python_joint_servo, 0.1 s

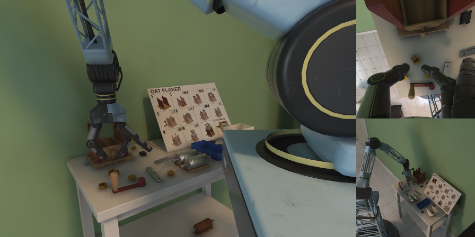R joints 10 43 -41 114 46 37 72, 512 -414 880, 3 -5 -100, -89 -46 -1, 28, tips 0 -27 175, 30 117 163, 0 24 178, -30 121 160. Torso joints 505. Base. Camera 216 295 1155, 9 -97 -22, -100 -9 -4
arm.servo_j([0.179, 0.748, -0.715, 1.983, 0.799, 0.651, 1.261])
arm.gripper.move(0.028)
arm.move_thumb(0.000, -0.027, 0.175)
arm.move_index(0.030, 0.117, 0.163)
arm.move_middle(0.000, 0.024, 0.178)
arm.move_ring(-0.030, 0.121, 0.160)
torso.move(0.505)
base.move(0.000, 0.000, 0.000)

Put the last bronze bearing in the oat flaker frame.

arm.servo_j([0.239, 0.723, -0.637, 2.001, 0.783, 0.591, 0.999])
arm.gripper.move(0.029)
arm.move_thumb(0.000, -0.028, 0.176)
arm.move_index(0.030, 0.120, 0.160)
arm.move_middle(0.000, 0.025, 0.178)
arm.move_ring(-0.030, 0.126, 0.156)
torso.move(0.504)
